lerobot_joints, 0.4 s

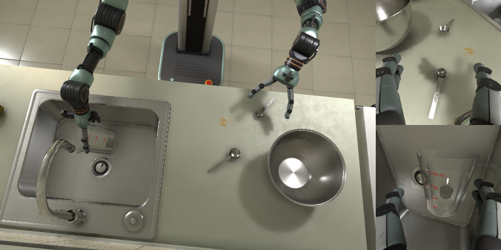R joints 52 14 45 15 -80 168, 725 -364 116, 32 5 -94, -94 -3 -33, 126, tips 0 -73 146, 12 71 147, -12 71 147. L joints 8 44 118 55 -62 86, 587 295 259, 74 -35 -57, -43 -90 0, 126, tips 0 75 145, 12 -74 147, -12 -74 147. Torso joints 680. Camera 1047 2 1284, -32 1 -95, -9 100 4
{"right_j1.pos": 52.5, "right_j2.pos": 14.1, "right_j3.pos": 45.1, "right_j4.pos": 14.8, "right_j5.pos": -80.0, "right_j6.pos": 167.5, "right_grip.pos": 100, "right_thumb_x.pos": 0.0, "right_thumb_y.pos": -73.4, "right_thumb_z.pos": 145.6, "right_index_x.pos": 11.5, "right_index_y.pos": 71.5, "right_index_z.pos": 146.9, "right_middle_x.pos": -11.5, "right_middle_y.pos": 71.4, "right_middle_z.pos": 146.9, "left_j1.pos": 8.3, "left_j2.pos": 44.4, "left_j3.pos": 117.8, "left_j4.pos": 54.5, "left_j5.pos": -62.2, "left_j6.pos": 86.4, "left_grip.pos": 100, "left_thumb_x.pos": 0.0, "left_thumb_y.pos": 75.1, "left_thumb_z.pos": 145.4, "left_index_x.pos": 11.5, "left_index_y.pos": -74.1, "left_index_z.pos": 146.5, "left_middle_x.pos": -11.5, "left_middle_y.pos": -74.1, "left_middle_z.pos": 146.5, "t1.pos": 679.7}

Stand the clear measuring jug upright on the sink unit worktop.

{"right_j1.pos": 53.1, "right_j2.pos": 13.3, "right_j3.pos": 35.0, "right_j4.pos": 14.7, "right_j5.pos": -70.5, "right_j6.pos": 165.5, "right_grip.pos": 100, "right_thumb_x.pos": 0.0, "right_thumb_y.pos": -73.4, "right_thumb_z.pos": 145.6, "right_index_x.pos": 11.5, "right_index_y.pos": 71.7, "right_index_z.pos": 146.8, "right_middle_x.pos": -11.5, "right_middle_y.pos": 71.7, "right_middle_z.pos": 146.8, "left_j1.pos": 8.3, "left_j2.pos": 44.4, "left_j3.pos": 117.8, "left_j4.pos": 54.6, "left_j5.pos": -62.1, "left_j6.pos": 86.4, "left_grip.pos": 100, "left_thumb_x.pos": 0.0, "left_thumb_y.pos": 75.2, "left_thumb_z.pos": 145.4, "left_index_x.pos": 11.5, "left_index_y.pos": -74.1, "left_index_z.pos": 146.5, "left_middle_x.pos": -11.5, "left_middle_y.pos": -74.1, "left_middle_z.pos": 146.5, "t1.pos": 679.7}
